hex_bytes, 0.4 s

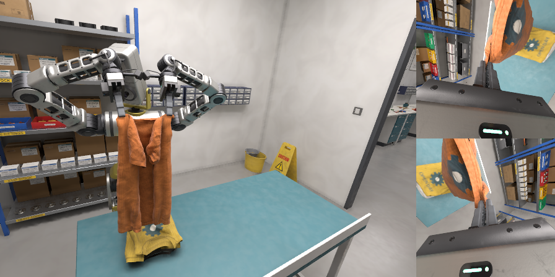R -270 176 653, 35 78 -52, 31 -62 -72, 4. L -127 176 717, 15 78 -60, -31 62 72, 4. Base. Camera 1555, 3 34 94, 100 -8 0

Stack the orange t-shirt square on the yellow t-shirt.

83281985D800800800FFF7C57E9840800800800F1E800800800
